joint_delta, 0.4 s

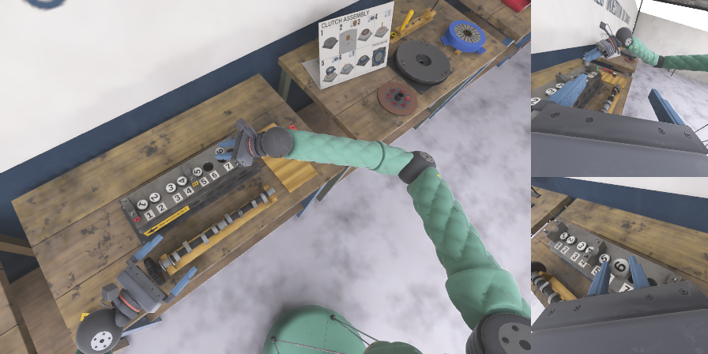R joints 59 41 -58 108 -125 53 18, 872 -72 201, 60 55 -58, 67 -74 0, 34. L joints 23 57 -21 124 124 -41 129, 653 198 274, 24 -97 -7, -97 -25 3, 110. Torso joints 577. Base. Camera 481 119 983, 28 -30 -91, -59 -80 8

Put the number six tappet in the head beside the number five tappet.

R490454475456473475490492 L500500499501499501501500 B500500500
